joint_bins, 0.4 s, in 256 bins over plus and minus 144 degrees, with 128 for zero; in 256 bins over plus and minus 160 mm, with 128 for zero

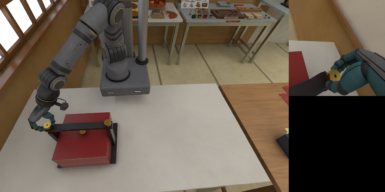R joints -22 20 -60 116 7 20 22, 423 -270 217, 2 2 -100, 51 -86 -1, 21, tips 13 23 104, 20 56 105, 6 57 105. Torso joints 594. Base. Camera 738 70 754, -63 9 -77, 10 99 4

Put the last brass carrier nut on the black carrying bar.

131 150 124 109 134 160 165 20 128 128 128 128 128 128 128 128 128 128 128 128 128
